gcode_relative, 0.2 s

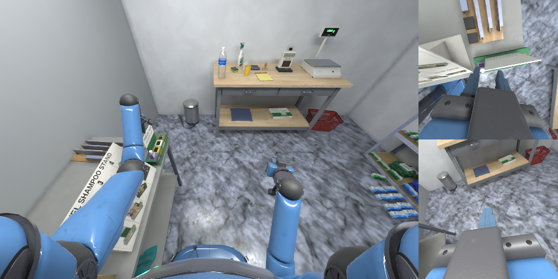R 495 -306 1029, 83 -18 -53, -21 -98 0, 0. L 672 407 1033, 7 17 -98, 92 -40 0, 38. Base. Camera 110 0 1601, 68 1 -74, 1 -100 0

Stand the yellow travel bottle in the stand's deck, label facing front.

T2 G91 G1 X-13.2 Y53.0 Z8.2 A-1.3 B0.4 C-6.1 S37.8
